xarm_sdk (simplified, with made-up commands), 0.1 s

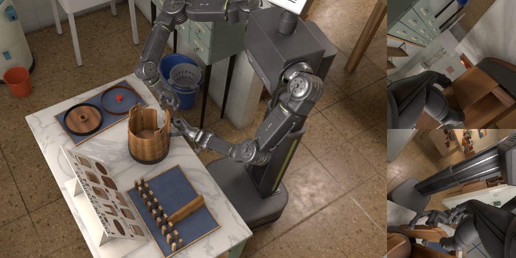R 448 -119 240, 15 38 -91, -96 27 -5, 39, tips 12 13 105, 20 65 105, 5 65 105, -8 34 55, -17 33 50. L 462 -100 119, 96 -28 -5, 28 96 -1, 54, tips 13 -8 104, 20 -76 105, 5 -74 105, -9 -36 47, -18 -35 43. Base. Camera 836 906 1637, -26 -52 -82, -92 38 6
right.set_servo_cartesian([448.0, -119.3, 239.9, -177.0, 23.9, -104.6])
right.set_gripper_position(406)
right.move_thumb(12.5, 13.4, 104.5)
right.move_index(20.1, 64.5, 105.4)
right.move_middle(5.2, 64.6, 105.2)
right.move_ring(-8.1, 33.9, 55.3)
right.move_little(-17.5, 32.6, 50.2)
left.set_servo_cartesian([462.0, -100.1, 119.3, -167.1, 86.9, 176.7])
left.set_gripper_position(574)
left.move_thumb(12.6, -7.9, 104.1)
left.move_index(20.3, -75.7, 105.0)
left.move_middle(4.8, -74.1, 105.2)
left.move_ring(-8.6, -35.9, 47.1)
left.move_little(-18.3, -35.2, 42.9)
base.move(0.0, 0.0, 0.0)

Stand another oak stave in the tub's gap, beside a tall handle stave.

right.set_servo_cartesian([448.0, -118.9, 238.8, -176.7, 23.7, -104.3])
right.set_gripper_position(408)
right.move_thumb(13.1, 13.1, 104.6)
right.move_middle(5.6, 63.9, 105.1)
right.move_ring(-8.1, 33.8, 55.3)
right.move_little(-17.7, 33.1, 49.8)
left.set_servo_cartesian([462.3, -100.0, 119.3, -165.0, 86.9, 178.8])
left.set_gripper_position(419)
left.move_thumb(13.7, -30.8, 101.2)
left.move_index(19.5, -63.7, 105.0)
left.move_middle(4.4, -62.4, 103.1)
left.move_ring(-8.9, -35.4, 46.8)
left.move_little(-17.8, -34.4, 43.4)
